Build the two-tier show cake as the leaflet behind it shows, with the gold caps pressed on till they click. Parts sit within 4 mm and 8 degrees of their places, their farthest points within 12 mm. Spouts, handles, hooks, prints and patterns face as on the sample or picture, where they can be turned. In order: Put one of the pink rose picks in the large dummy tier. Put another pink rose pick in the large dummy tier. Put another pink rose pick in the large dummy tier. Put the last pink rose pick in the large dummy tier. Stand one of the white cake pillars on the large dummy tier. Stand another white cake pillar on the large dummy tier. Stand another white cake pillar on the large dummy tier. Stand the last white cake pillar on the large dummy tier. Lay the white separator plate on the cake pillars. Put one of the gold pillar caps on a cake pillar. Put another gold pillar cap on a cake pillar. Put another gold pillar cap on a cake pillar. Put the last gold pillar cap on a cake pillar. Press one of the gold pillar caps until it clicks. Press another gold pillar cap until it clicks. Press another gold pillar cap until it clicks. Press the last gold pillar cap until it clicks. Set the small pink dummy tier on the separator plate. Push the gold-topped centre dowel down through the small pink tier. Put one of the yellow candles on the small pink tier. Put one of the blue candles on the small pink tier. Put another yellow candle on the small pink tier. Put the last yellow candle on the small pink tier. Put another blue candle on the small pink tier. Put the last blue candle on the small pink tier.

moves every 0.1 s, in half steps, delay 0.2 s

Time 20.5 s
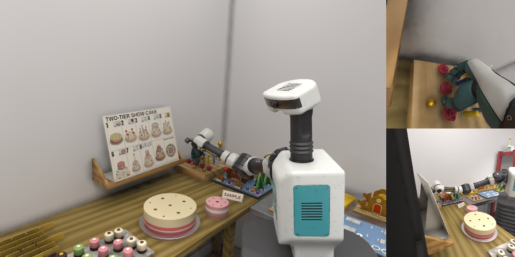C514 R509654659498600507470493595038t515520624i524573625m506573626r490540566l478539559e564623567

Rt500504500i500495500m500494500
Rt500504500m500494500
Rt500504500i500495500m500497500
Rt500504500i500499500m500500499
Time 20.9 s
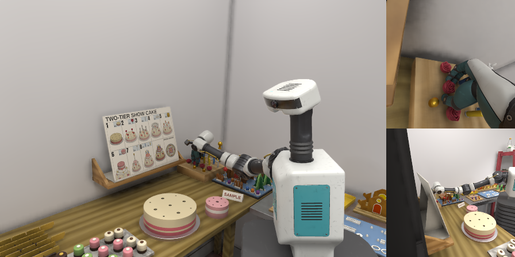C514 R509656659498600507470493595027t515525624i524567625m506566626r490540566l478539559e565624566

Rt500503500i500499500m500497499
Rt500507498i499497499m500494498r500500498l501501498
Rt500509498i499495499m500493498r500500497l501501497
R500496493t500509497i499495498
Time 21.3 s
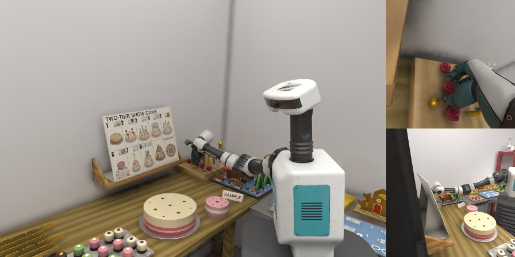C514 R509656659498600507470493595024t515527625i524566626m506566626r490540566l478539559e564624566

R500484493t500510498i499493499m500492498r500500497l501501497
R500470493r500500497
R502456492l500500498
R502450492t501512497i500495498r500500497l500500498
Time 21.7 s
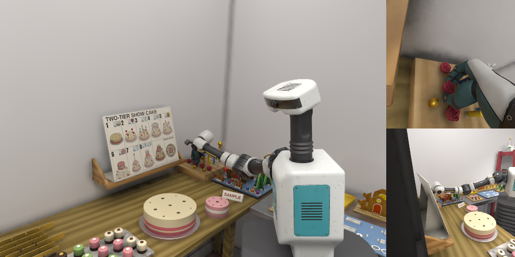C514 R509656659498600507470493595022t515527624i524565625m506564626r490540563l479540556e564624566

R501450494
R501456494m500494498r500501497l500501498
R501472494
hold
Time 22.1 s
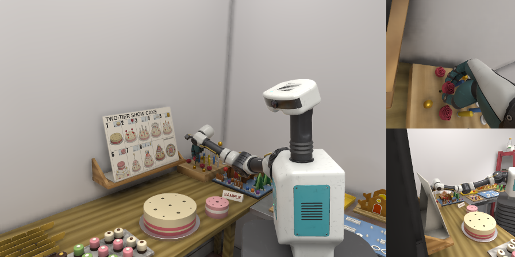C514 R509646659498600507470493595022t516527625i524564625m506563626r490540559l479540553e563620567

Rr500501498l500501498
hold
hold
R500496493r499501499
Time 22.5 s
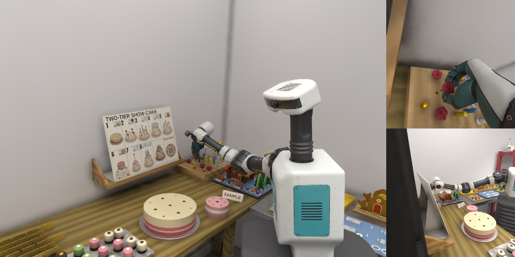C514 R509644659498600507470493595022t516527625i524564625m506563626r490542557l478542551e562619567

R500484493e490476499
R502466492e489458497
R502448492e487438494
R502440492500500500500e484428493
R500436493e480424494
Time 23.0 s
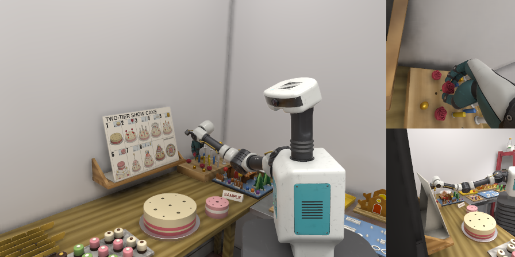C514 R509640659498600507470493595022t516527625i524564625m506563626r490542556l478542551e562614567

R500446493500500500500e482430494
R500454493e487434494
R499458491e488434496
R502456492e488430496
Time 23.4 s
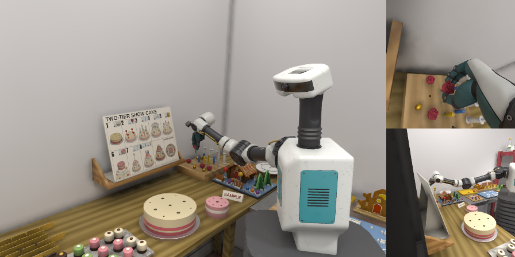C514 R509628659497600507470493595022t516527625i524564625m506563626r489542556l478542551e560603565

R502452492e488426496
R502450492e488424496
R501450490e486424497
R501456490e488426496
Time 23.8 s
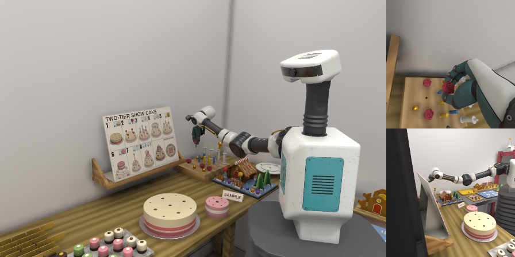C514 R509620659497600507470493595022t516527625i524564625m506563626r489542556l478542551e558592564

R501466490499500498500e491430496
R501482490e492446498
hold
hold
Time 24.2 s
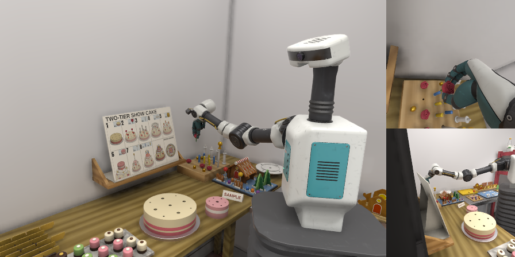C514 R509612659498600506470493595022t516527625i524564625m506563626r489542556l478542551e557584563

R502500492502500499500
hold
hold
R497496472501494502500
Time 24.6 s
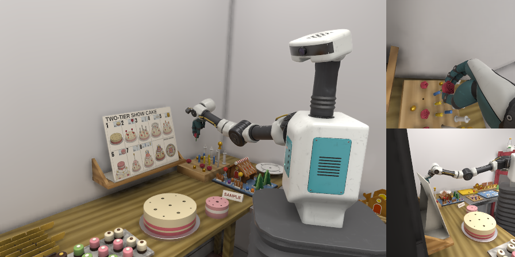C514 R509612659498600506470494595022t516527625i524564625m506563626r489542556l478542551e557582563

R488498451501486502500
R482502429500480500500t501512497m499493497r500501500
R477504418500476500500t502514497
R473508406500472500500t502515496i498494499m500492497
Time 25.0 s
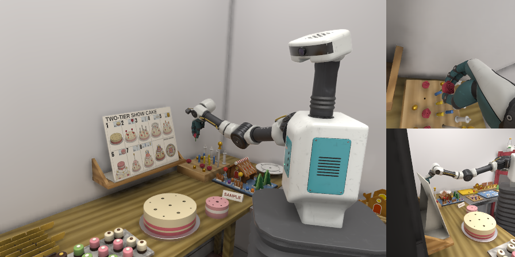C514 R508612656498600507467493594022t516527625i524564625m506563626r489542556l478542551e561586563

R470512394500466500500m500492497
R468514383498462501500t500515496
R467516374497460499500i499493498
R466516373497460499500
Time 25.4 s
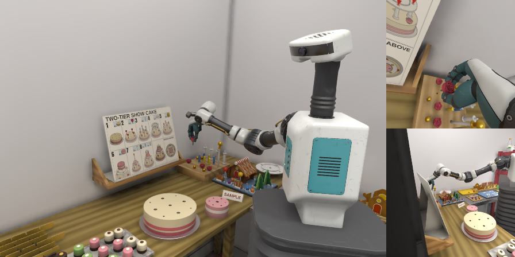C514 R504614640497600507451492587022t517527625i524565626m506563626r490543556l478542551e577593566

R463516370497460499500
R461518371498460501500
R461518371497460502500
R461520371497460502500
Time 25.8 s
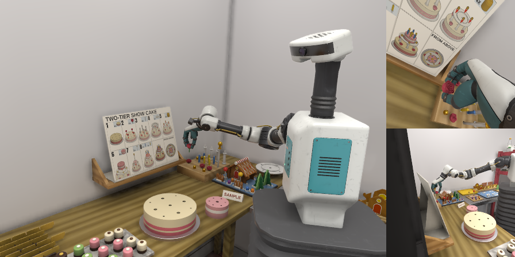C514 R499617617495600506430492571022t516527625i524565626m506563626r490543556l478542551e592588570

R461520371497460499500
R461520371499460498500
R459520372499460498500t499510497i500495498m500494497
R461520371499460498500
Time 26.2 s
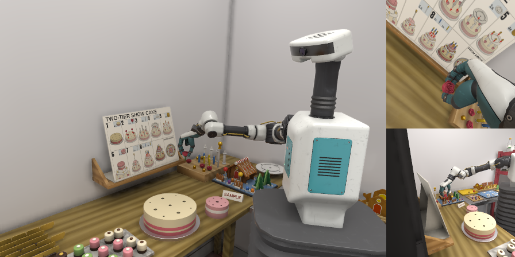C514 R495620593493600504415492552022t516527624i524565626m506563626r490543556l478542551e597585570

R463520370500462500500i499495499
R467520370500462500500t499511497i499496499m500495498
R470520371500462500500
R471520372499460498500
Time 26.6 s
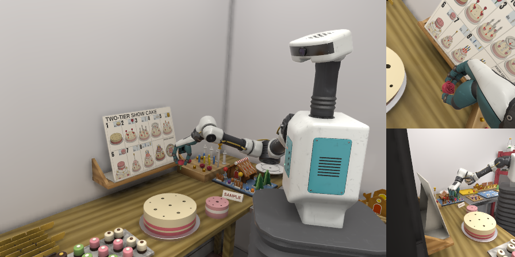C514 R490623567492600502404492526022t516527624i524564625m506563625r490543556l478542551e587611556

R471520372502462499500
R471520372502462499500
R473520371500462500500
R474520373500462500500
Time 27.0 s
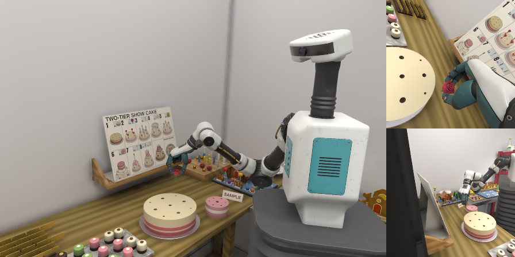C514 R486627543493600500400493501022t515527624i524564625m506563625r490543556l478542551e574628533

R475522375500462500500
R475524375500462500500
R475530379500462500500
R476534388500464500500t501511498
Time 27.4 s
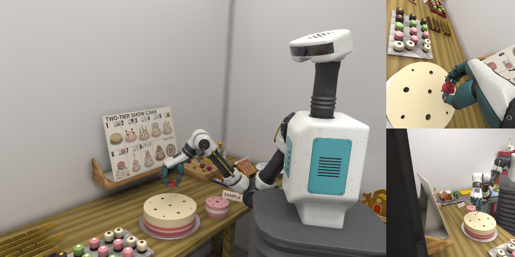C514 R483629523493600498402492479022t515527624i524564625m506563625r490543556l478542551e566634513

R482540417500472500500
R487540449500482500500
R495528480500492500500
hold
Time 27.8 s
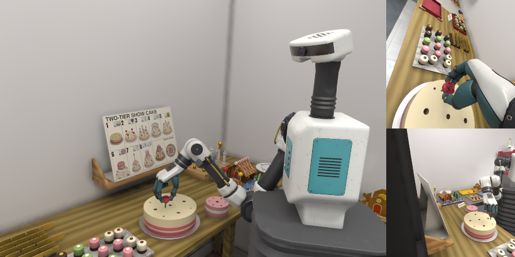C514 R479636501494600497410493456022t515527624i524564625m506563625r490543556l478542551e561635488

hold
hold
R495502496501500497500
R491506496502500492500
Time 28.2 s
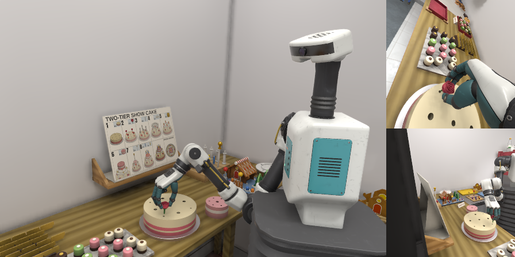C514 R479639500493600496412493454022t515527625i524565625m506563625r490543556l478542551e561635488

R487512498503500486500
R489516497503500489500
R494522499
R496530498
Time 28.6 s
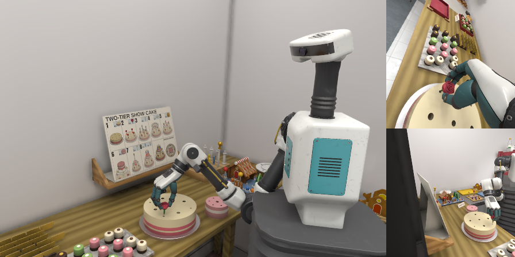C514 R478640500499600498411498454022t515527625i524565625m506563625r490543556l478542551e558634487

R499536498
R498536497
R498534497t501513497i499495499m500494498
Rt501514496i499494499m500493498
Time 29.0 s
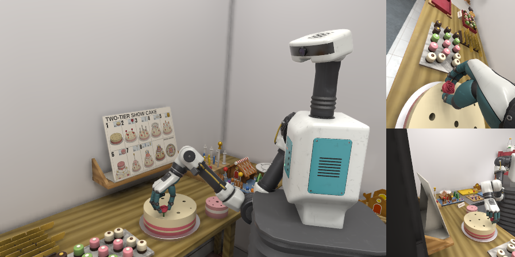C514 R478644500500600498411499454022t515527624i524564625m506563625r490543556l478542551e560634487

Rt502516496
hold
Ri499493498m500492497
Rt501515496
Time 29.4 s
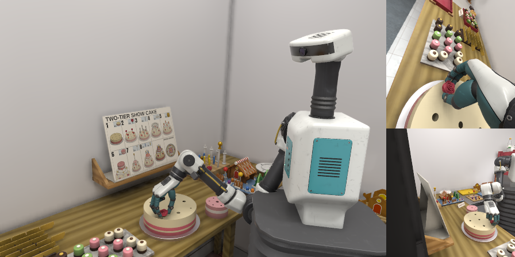C514 R478647500500600498411499454022t516527624i524565626m506564626r490543556l478542551e561635487

Rt500507498i499496499m500496499
R498502497t499500500i500501500m499500500
Rt500498500i500502500m500502500
Rt500496500i500504500m500504500
R496502498t500494500i500506500m500508500r500499502l500499501
Rm500508499r500500504l501497503
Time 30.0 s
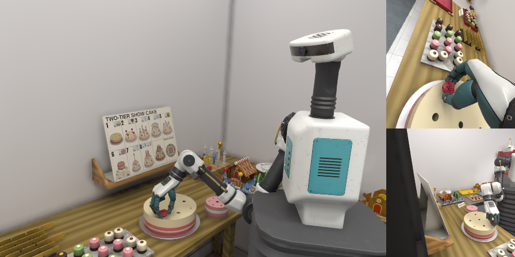C514 R478647500500600498411499454025t515526624i524567626m506565626r490543556l478542551e561635487

Rt500499500i500503500m500504500r500499505l500499504
R496498498r500499503l501499503
R496482498m500499500r500497504l501500506
R496464498r500498504
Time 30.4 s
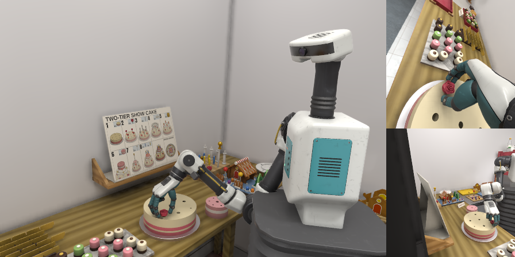C514 R478647500500600498411499454036t515521624i524572626m506573625r490542560l478540553e561635487

R496454498r500499505
R496456498r500500502
R498472497r500500501
hold
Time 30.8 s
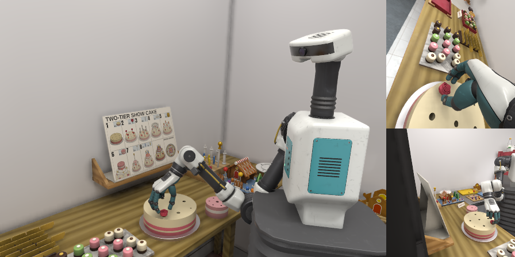C514 R478641500500600498411499454035t516522624i524572626m506572625r490540565l479539559e558633487

hold
hold
hold
B497494494
B493487486
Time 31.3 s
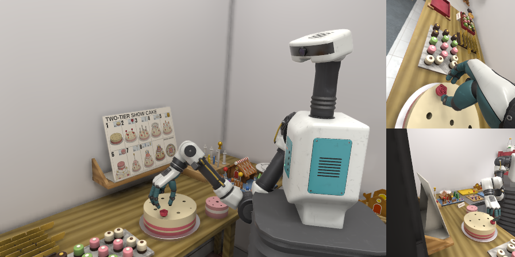C514 R478638500500600498411499454034t516522624i524572626m506572625r490540565l479540559e557633487

B489481481
B490483483
B494490490
hold
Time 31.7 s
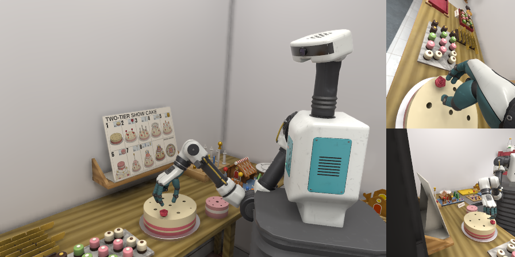C514 R483638507500600498410499456035t516522624i524572626m506572625r490540565l479540559e561633492

R499498494500500500500 B501503503
R505500504 B504508507
B505509509
hold
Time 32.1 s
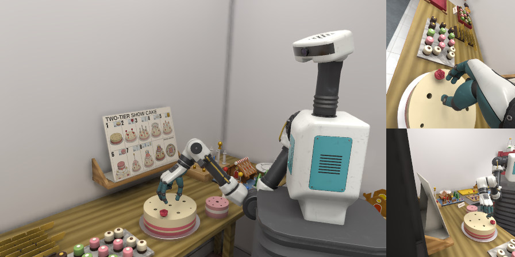C514 R485638510500600498410500457034t516522624i524572626m506572625r490540565l479540559e562633493

hold
hold
hold
hold
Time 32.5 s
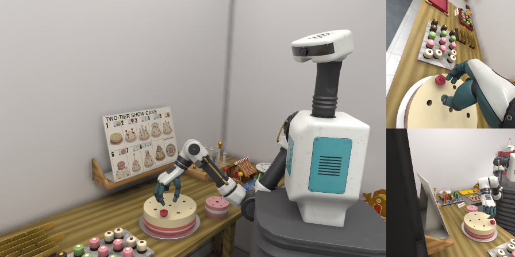C514 R482638507500600498410500456034t516522624i524572626m506572625r490540565l479540559e561633492

hold
hold
hold
hold
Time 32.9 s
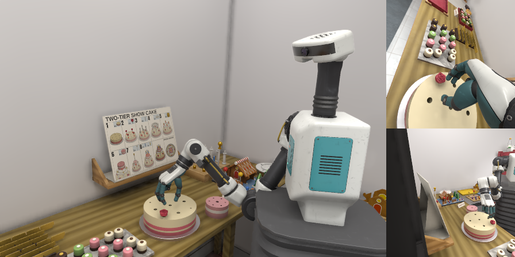C514 R483638507500600498410499456034t516522624i524572626m506572625r490540565l479540559e561633492

R498500497
hold
hold
hold
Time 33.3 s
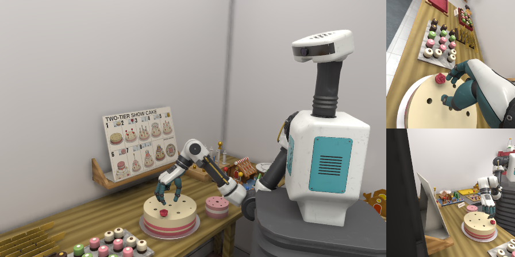C514 R483638507500600498410499456034t516522624i524572626m506572625r490540565l479540559e561633491

hold
R504498518500508500500t499494500i500505500m500506500
R511498545500516500500t499493500i500506500
R519500580501528502500
R524504600501536502500t500497500m500502500
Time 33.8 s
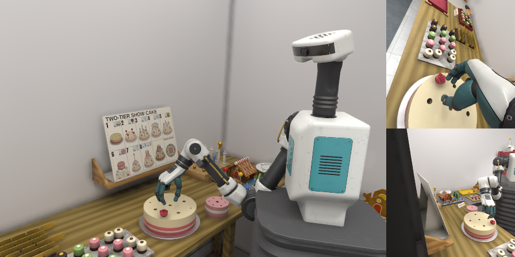C514 R483637508500600498410499457036t515522624i524573626m506573625r490540565l479540559e561633492

R528506614501540502500
R527508617503542501500
R526508615503542501500
R525510614501542502500
